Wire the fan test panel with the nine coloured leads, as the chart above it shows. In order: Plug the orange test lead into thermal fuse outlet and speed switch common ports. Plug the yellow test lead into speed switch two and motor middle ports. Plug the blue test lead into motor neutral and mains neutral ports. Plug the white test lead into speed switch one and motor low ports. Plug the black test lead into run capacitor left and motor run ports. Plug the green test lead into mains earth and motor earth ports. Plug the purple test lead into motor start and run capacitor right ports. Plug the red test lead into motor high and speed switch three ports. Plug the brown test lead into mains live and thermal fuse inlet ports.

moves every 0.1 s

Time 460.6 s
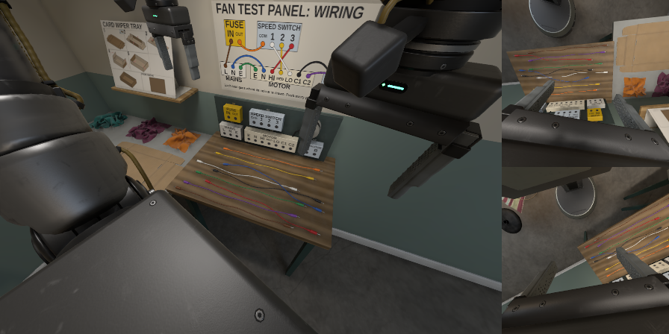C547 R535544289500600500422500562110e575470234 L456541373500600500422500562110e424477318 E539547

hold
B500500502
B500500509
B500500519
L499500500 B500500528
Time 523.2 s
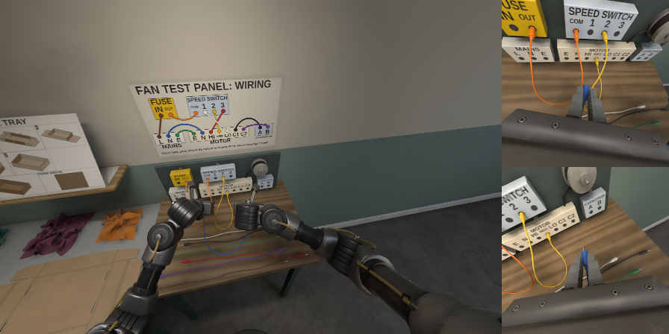C540 R503651363506570571600500492011e573625301 L456650364506571570600500492010e427647262 E500540

hold
hold
B501500501
B505500510
B514500527
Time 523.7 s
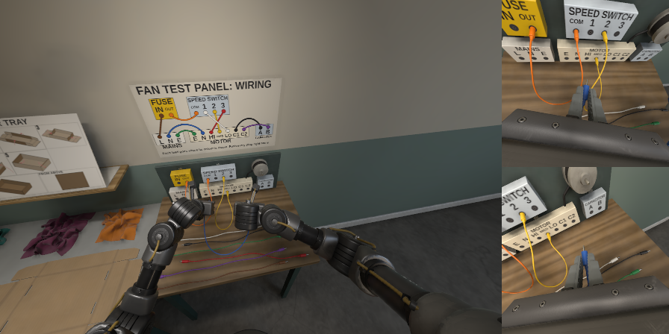C540 R503651363506570571600500492011e572625302 L456650364506571570600500492010e427647263 E500540

L498501501 B523501545
R497502504 B529502560
L497503503 B532502566
B532502563
B528502555
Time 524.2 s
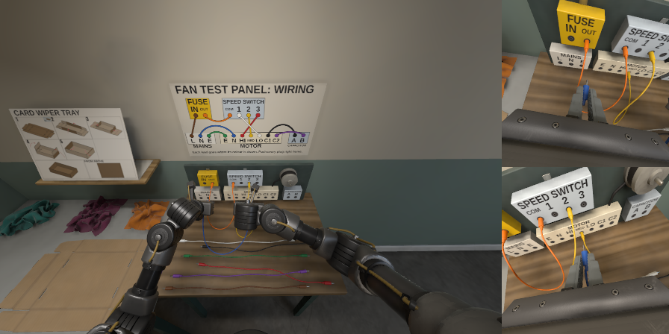C540 R503651363506571571600500492011e573624300 L455650363506571570600500492010e428647261 E500540

B520501542
B511501523
R502498497 L502498498
R503498497
hold
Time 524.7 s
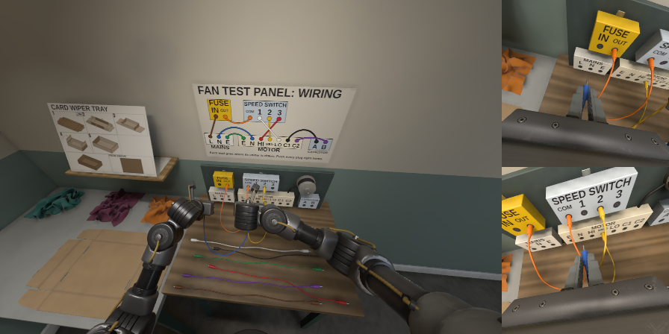C540 R503651363506570571600500492011e573625301 L456650364506571570600500492010e427647262 E500540

L501500500
hold
hold
hold
hold
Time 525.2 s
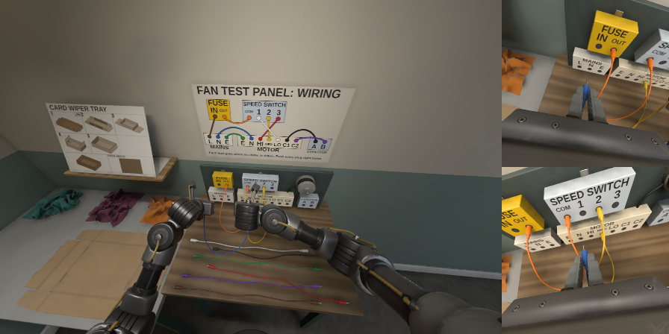C540 R503651363506570571600500492011e573625301 L456650364506571570600500492010e427647262 E500540

hold
hold
B500500500
hold
R501502503
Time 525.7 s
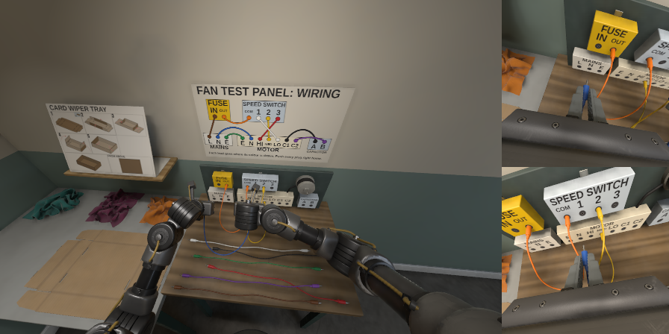C540 R503651363506570571600500492011e573625301 L456650364506571570600500492010e427646262 E500540

R502507513 L501499501
R502517524 L501500503
R502532528499500500500 L500500505
R501544528 L500500506
R500548526 L500500506
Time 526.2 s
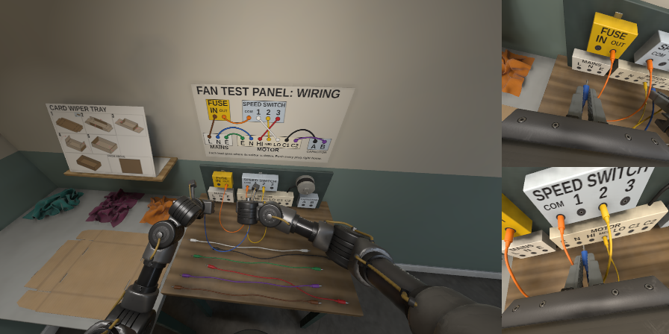C540 R504664374506571570600499492011e571620306 L456650365506571570600500492010e427646264 E500540

R497546523 L500500505
R491540517 L500499505
R488532512 L500499505
R491517508 L500500504
R497506505
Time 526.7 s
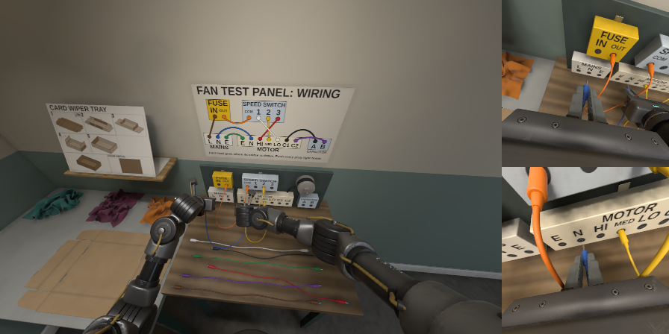C540 R500682383506571570600499492011e560617307 L456650368506571570600500492010e427645266 E500540

L501499501
hold
hold
hold
R499500500
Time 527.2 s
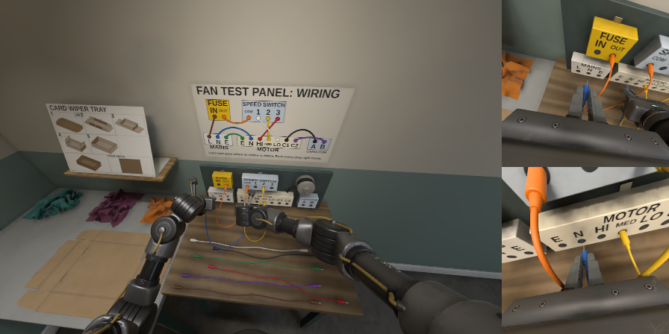C540 R500683384506571570600500492011e559617308 L456650369506571570600500492010e427645266 E500540

hold
hold
hold
R500499502
R500499505
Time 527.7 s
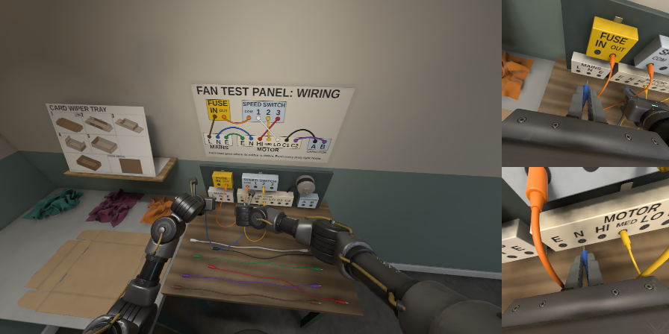C540 R500682384506571570600500492011e559617308 L456650369506571570600500492010e427645266 E500540

R500499507
R500500507
R500500506
R501500506
hold
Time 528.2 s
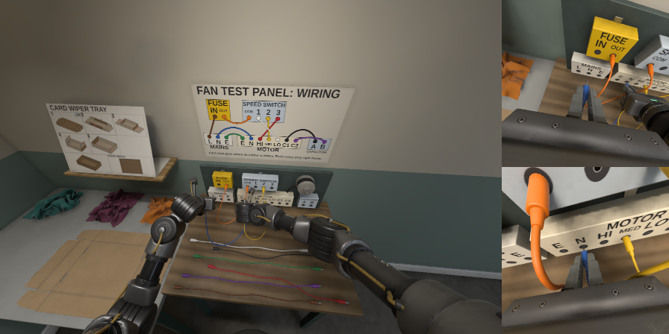C540 R500682387506571570600499492011e557616308 L456650369506571570600500492010e427645266 E500540

hold
hold
hold
R501499507
R501499511
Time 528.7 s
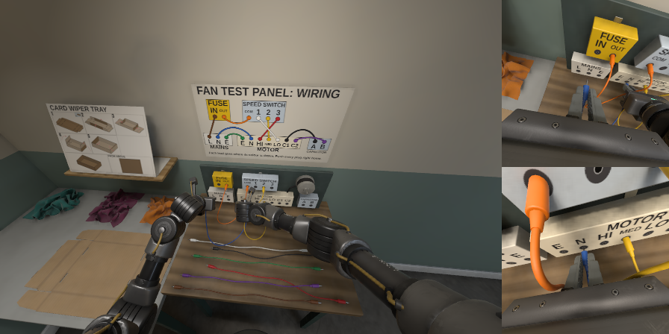C540 R500682388506571570600499492011e556615309 L456650369506571570600500492010e427645267 E500540

R501499513
R502499514
R501500513
hold
R501499506
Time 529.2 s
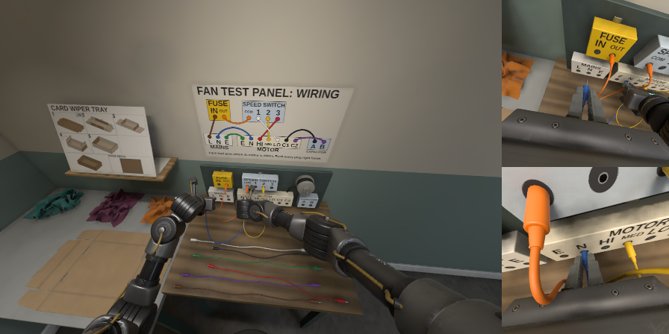C540 R500683391506572569600499492011e554614310 L456650369506571570600500492010e427645268 E500540

R501499503
R500500500
R500500498
hold
hold
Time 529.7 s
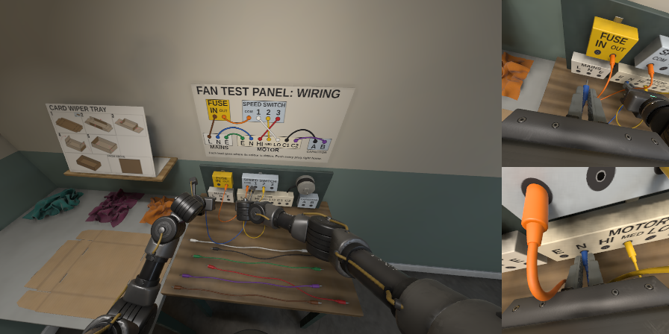C540 R500682390506571570600500492011e556615309 L456650369506571570600500492010e427645266 E500540

hold
hold
R500499498500500500510
hold
hold
hold
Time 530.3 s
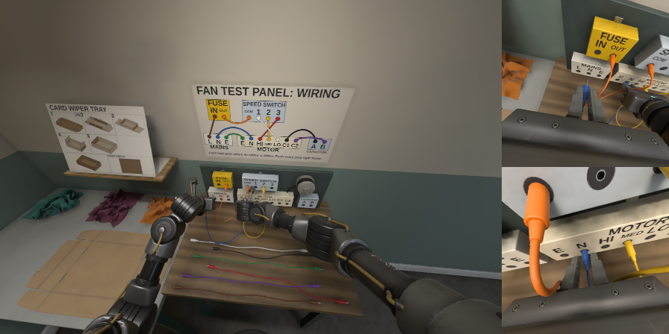C540 R500682389506571571600500492020e556615309 L456650369506571570600500492010e427645266 E500540

R500499499 L501501501
R500495496 L507507507500500499500
R499488490 L513516513501499499500
R498476481e520507497 L512531519
R497466474 L506543524e486490514
